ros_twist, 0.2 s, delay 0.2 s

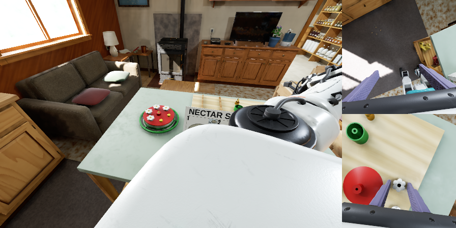R -159 -815 28, 8 -13 -99, -85 -53 0, 52. L 464 177 409, 0 0 -100, 0 -100 0, 128. Base. Head -62 40. Camera 110 -75 527, 36 -68 -64, -88 -47 0

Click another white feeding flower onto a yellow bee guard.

right_twist: {linear: {x: 0.000, y: 0.000, z: 0.000}, angular: {x: 0.00, y: 0.00, z: 0.00}}
right_gripper: {position: 0.016}
left_twist: {linear: {x: 0.000, y: 0.000, z: 0.000}, angular: {x: 0.00, y: 0.00, z: 0.00}}
left_gripper: {position: 0.128}
cmd_vel: {linear: {x: 0.000, y: 0.000}, angular: {z: 0.00}}
head: {pan: 0.00, tilt: 0.00}
